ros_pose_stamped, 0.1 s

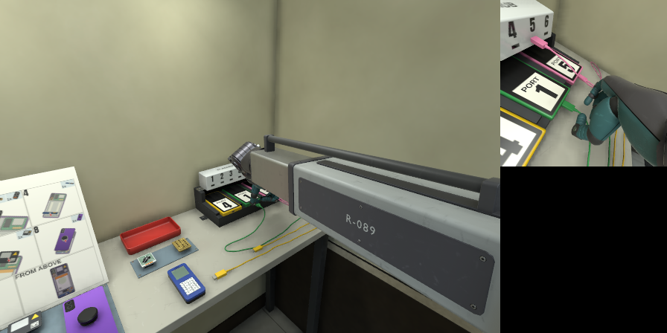R 751 -54 819, 16 12 -98, 23 -97 -8, 6, tips 18 30 104, 18 66 105, 6 36 87, -9 31 78, -18 32 70. Base. Camera 54 288 1253, 86 -37 -36, -40 -92 -1
pose: {position: {x: 0.7509, y: -0.0538, z: 0.8187}, orientation: {x: -0.988, y: -0.113, z: -0.088, w: 0.049}}
gripper: {position: 0.0056}
thumb: {thumb_x: 0.0176, thumb_y: 0.0303, thumb_z: 0.1036}
index: {index_x: 0.0180, index_y: 0.0657, index_z: 0.1047}
middle: {middle_x: 0.0063, middle_y: 0.0360, middle_z: 0.0865}
ring: {ring_x: -0.0086, ring_y: 0.0311, ring_z: 0.0779}
little: {little_x: -0.0183, little_y: 0.0323, little_z: 0.0698}
base: {forward: 0.0000, left: 0.0000, turn_left: 0.000}

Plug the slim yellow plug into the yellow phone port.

pose: {position: {x: 0.7252, y: -0.0534, z: 0.8269}, orientation: {x: -0.979, y: -0.177, z: -0.089, w: 0.056}}
gripper: {position: 0.0026}
thumb: {thumb_x: 0.0176, thumb_y: 0.0293, thumb_z: 0.1036}
index: {index_x: 0.0180, index_y: 0.0647, index_z: 0.1047}
middle: {middle_x: 0.0063, middle_y: 0.0370, middle_z: 0.0865}
ring: {ring_x: -0.0086, ring_y: 0.0321, ring_z: 0.0780}
little: {little_x: -0.0183, little_y: 0.0323, little_z: 0.0708}
base: {forward: 0.0001, left: -0.0001, turn_left: 0.000}
